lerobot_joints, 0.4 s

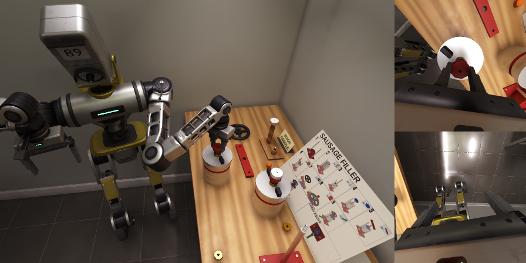R joints 136 50 -99 123 -51 97 -107, 296 -171 362, 0 0 -100, 0 -100 0, 110. L joints 69 -23 63 131 -87 -116 -165, 278 380 203, -1 0 -100, 88 47 -1, 38. Torso joints 385. Base. Camera 864 66 891, -69 26 -67, 37 93 -1
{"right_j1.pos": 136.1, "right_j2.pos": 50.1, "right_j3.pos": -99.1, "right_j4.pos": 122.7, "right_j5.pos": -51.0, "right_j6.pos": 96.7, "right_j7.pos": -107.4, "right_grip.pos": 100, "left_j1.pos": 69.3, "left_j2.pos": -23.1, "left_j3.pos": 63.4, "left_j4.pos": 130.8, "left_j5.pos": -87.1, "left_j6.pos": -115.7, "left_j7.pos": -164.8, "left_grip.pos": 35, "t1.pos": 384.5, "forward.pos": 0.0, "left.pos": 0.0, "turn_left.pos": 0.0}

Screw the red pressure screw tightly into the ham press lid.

{"right_j1.pos": 136.1, "right_j2.pos": 50.1, "right_j3.pos": -99.1, "right_j4.pos": 122.6, "right_j5.pos": -51.0, "right_j6.pos": 96.8, "right_j7.pos": -107.4, "right_grip.pos": 100, "left_j1.pos": 69.3, "left_j2.pos": -23.5, "left_j3.pos": 63.4, "left_j4.pos": 131.4, "left_j5.pos": -86.6, "left_j6.pos": -115.3, "left_j7.pos": -158.8, "left_grip.pos": 48, "t1.pos": 384.5, "forward.pos": 0.0, "left.pos": 0.0, "turn_left.pos": 0.0}
